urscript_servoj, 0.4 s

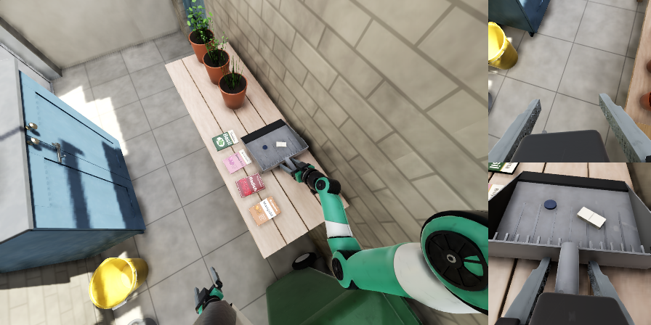R joints 51 -18 101 28 -45 -42, 264 -392 842, 65 -26 -71, -38 -93 0, 50. L joints 0 -24 97 0 -44 0, 238 200 773, 48 0 -88, 0 -100 0, 80. Torso joints 381. Base. Camera 235 -43 1592, 23 -28 -93, -77 -64 0
servoj([0.8827, -0.3179, 1.7562, 0.4958, -0.7853, -0.7331]) # right
rq_move(94) # right
servoj([0.0004, -0.4228, 1.6990, 0.0003, -0.7761, -0.0005]) # left
rq_move(0) # left
set_torso([0.381])
set_base([0.000, 0.000, 0.0000])

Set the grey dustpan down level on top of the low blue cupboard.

rq_move(230) # right
set_base([0.000, 0.000, -0.0001])
